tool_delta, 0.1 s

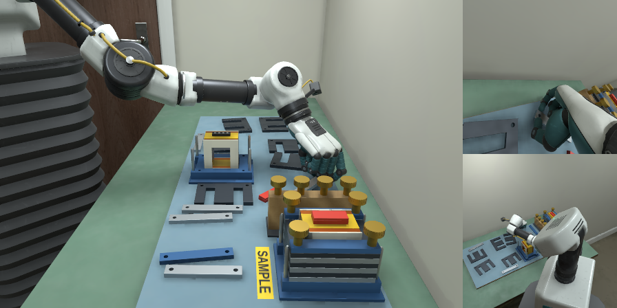R 184 380 697, 0 100 0, 69 0 -72, 6, tips 18 32 107, 19 61 108, 7 45 64, -10 43 57, -21 41 52. Base. Camera 398, -1 41 91, 100 1 0

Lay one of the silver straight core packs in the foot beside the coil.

R500500474500500500494t502518489i503481487m500500500r500500499l500501499 B500500500
